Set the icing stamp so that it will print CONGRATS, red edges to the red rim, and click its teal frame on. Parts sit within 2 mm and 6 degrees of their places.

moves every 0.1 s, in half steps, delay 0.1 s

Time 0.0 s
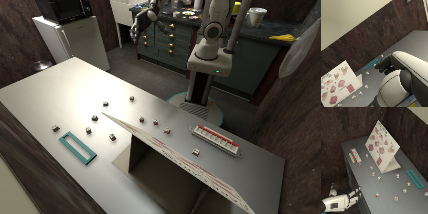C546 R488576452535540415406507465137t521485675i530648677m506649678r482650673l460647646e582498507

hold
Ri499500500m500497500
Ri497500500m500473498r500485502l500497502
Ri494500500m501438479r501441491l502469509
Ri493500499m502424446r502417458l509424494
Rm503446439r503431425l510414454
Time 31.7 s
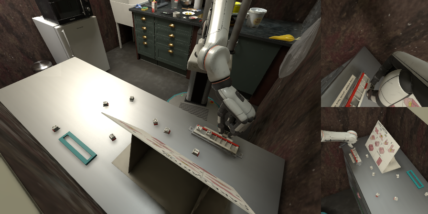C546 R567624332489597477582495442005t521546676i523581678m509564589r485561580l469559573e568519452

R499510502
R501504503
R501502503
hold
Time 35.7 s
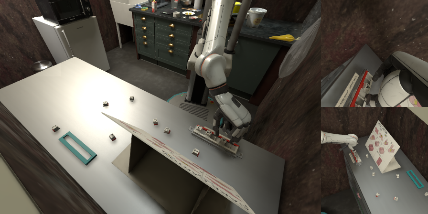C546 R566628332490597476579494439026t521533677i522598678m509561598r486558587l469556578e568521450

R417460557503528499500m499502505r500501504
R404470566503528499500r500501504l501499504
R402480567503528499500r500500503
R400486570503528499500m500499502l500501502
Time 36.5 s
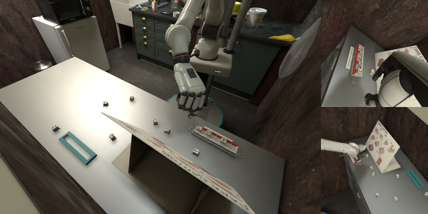C546 R525618359484597483549493413025t521534677i522599678m509561605r486558593l469555584e563508471

R399500572504524500500
R398500569503526502500
R398502569502526501500
R398506569503526499500
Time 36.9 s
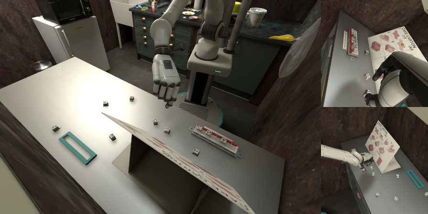C546 R503618374483598488531493405025t521534677i522599678m509562605r486557594l469555584e559507478

R401508569503524499500
R401512569502524501500
R401516569502526501500
R403522568503528499500
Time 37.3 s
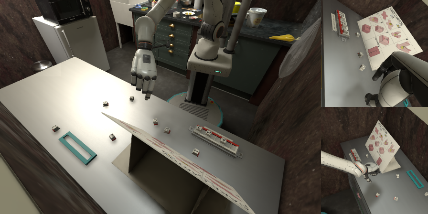C546 R481621389482598491513494401025t521534677i522599678m509562605r486557594l469555584e553508482

R407528566503528499500
R424534553502526501500
R445538537501522503500
R473532519501516503500
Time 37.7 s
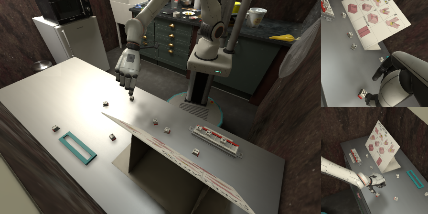C546 R462627402483598496492494400025t521534677i522599678m509562605r486557594l469555584e546511483

R490524508502510501500
R499512502
hold
R503500499499500502500
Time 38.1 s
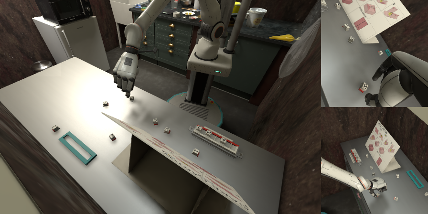C546 R459632404483598497486495401025t521534677i522599678m509562605r486557594l469555584e543512482

hold
hold
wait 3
R503498502
R504498500
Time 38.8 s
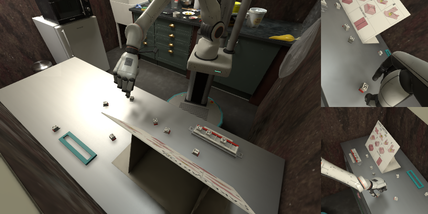C546 R460632404482598497486495401025t521534677i522599678m509562605r486557594l469555584e543512482

hold
hold
hold
R504512500t500505500i500496500
R507524497500498500500
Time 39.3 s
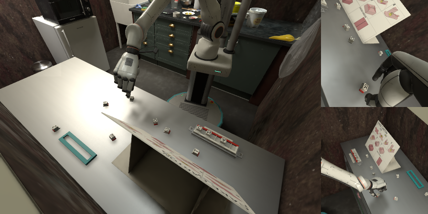C546 R460632403482598497486495401025t521534677i522599678m509562605r486557594l469555584e543512482

R507530497t500505500
R504526498t500504500i499496500
R503520499t500504500i499496500
R503512502498500499500t500504500i500496500
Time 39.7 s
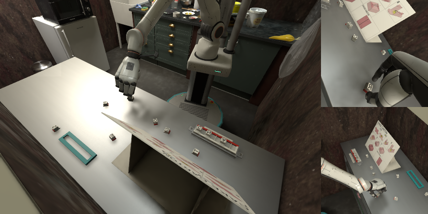C546 R461638403482598497487495401017t521540677i522596678m509562605r486557594l469555584e541514480

Rt500504500i500495500
R501498503500500500500t500504500i500495500
Rt500504500i500495500
Rt499504500i500495500
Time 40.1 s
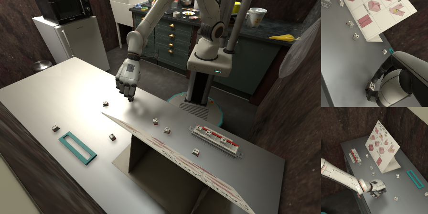C546 R461640403483598497487494401010t522545677i522590678m509562605r486557594l469555584e540515480

Rt500504500i501495500
Rt500504500i501494500
R502496501t501504498i501495498m500500499r500500499
R502488501t501510496i501490496m500500496r500500496l501501497
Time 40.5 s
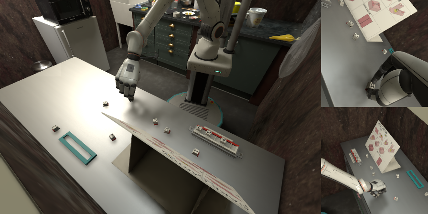C546 R461640403483598497487495401005t521548677i522586679m509562605r486557594l469555584e540515480

R503474499t502515495i502486495m500500495l501501496
R508452498501502498500m500500495r500500496
R518436490500506496500m500500496r500500496l501501496
R544426470500510496500m500500496r500500496
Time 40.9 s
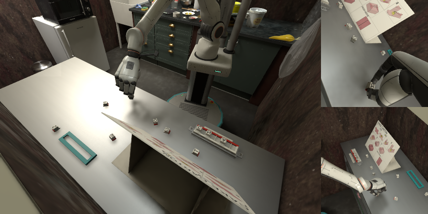C546 R461635402483599497486495401003t522549676i523585678m509562600r486557590l470556581e543513481

R574432451501512494500m500500496r500501496l501501497
R591446438501514494500m500500496r500501496l500501497
R598458433501512494500m500500496r500501496l500501497
R601470432501512494500m500500496r499501496l500501497
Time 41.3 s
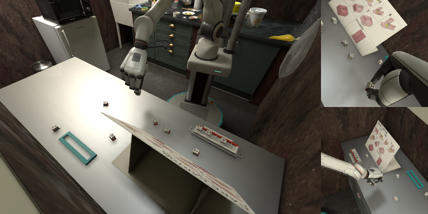C546 R475621393487599499477496403004t522549676i523585678m509563596r486558585l470558577e555507483

R601478432500512496500m500500496l500501497
R597484435499512497500m500501496r499502498
R595488438499510497500
R589490441499510497500
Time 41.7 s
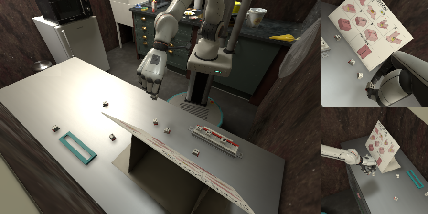C546 R497616378490599501469498405004t522549676i523585678m509563590r486559581l469559573e565504482

R586492442498510499500r500502499
R585494444498510499500
R588496443498510499500
R588498443498510499500
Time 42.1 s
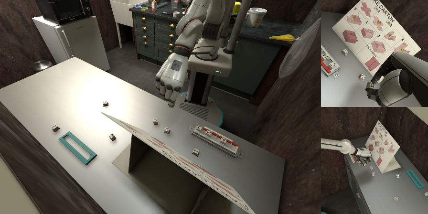C546 R516615365491600502462498408004t522549676i523585678m509564589r486561580l469559572e570504479

R594500440499512502500
R600504434498512503500
R604508432500512504500
R603510433500512504500
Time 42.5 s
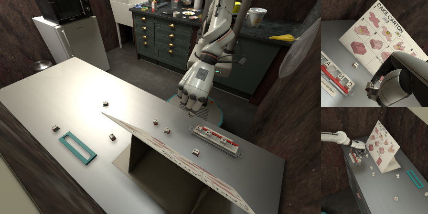C546 R537615351489599502454497411004t522549676i523585678m509564589r486561580l469559572e576506471

R596516436500512504500
R583520447501512505500
R560526462501512505500
R537528478499508506500
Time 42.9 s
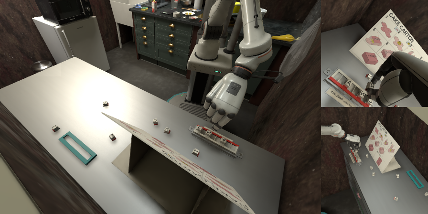C546 R557619338486599505446497416004t522549676i523585678m509564589r486561580l469559572e583513458

R517528491498504503500
R504522500
R499514502
R498510503
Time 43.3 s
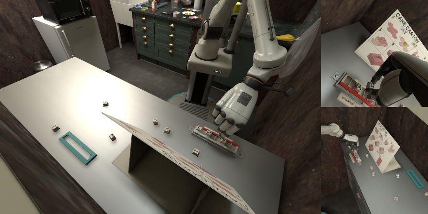C546 R563625334483598506442495419004t522549676i523585678m509564589r486561580l469559572e586517452

R498506503
hold
R499500502
hold
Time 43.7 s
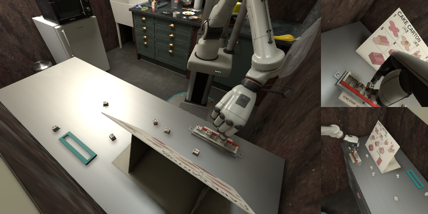C546 R563627334483598506442495418004t522549676i523585678m509564589r486561580l469559572e586517452

R499498502502500501500
hold
hold
hold
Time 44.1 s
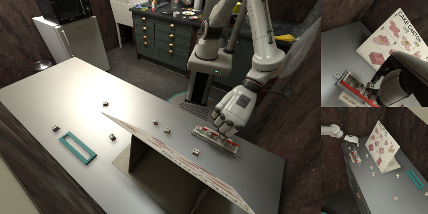C546 R563627334482598506442495418004t522549676i523585678m509564589r486561580l469559572e586518451

hold
R498498503
R495498504
hold
R498496503
hold
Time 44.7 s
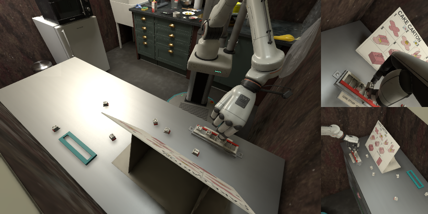C546 R562627334483598506442495418004t522549676i523585678m509564589r486561580l469559572e586517451

hold
R500508504501504498500
R500516507
R500520507498502499500t503514496
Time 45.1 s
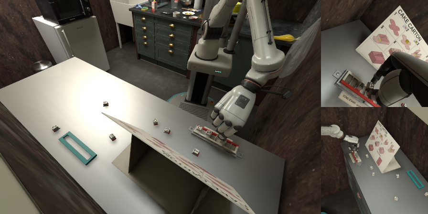C546 R562628335483598507441496419004t522549676i523585678m509564589r486561580l469559572e586518451

R500518504
R498518503
R499516502
R498512503
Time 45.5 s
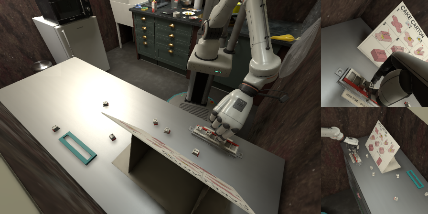C546 R562633335484598507440495420004t523549676i523585678m509564589r486561580l469559572e586519450

R500508504
R498506503
R499506502
hold
